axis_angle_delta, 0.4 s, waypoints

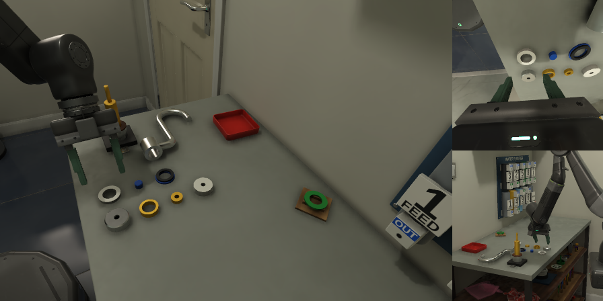R 420 -251 75, -14 -48 -87, 96 -29 0, 62. Base. Camera 300 -671 481, 58 48 -66, 68 -73 7

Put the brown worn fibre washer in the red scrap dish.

position: 1.8 2.4 9.1; rotation: -0.77 0.57 -0.28 0.2
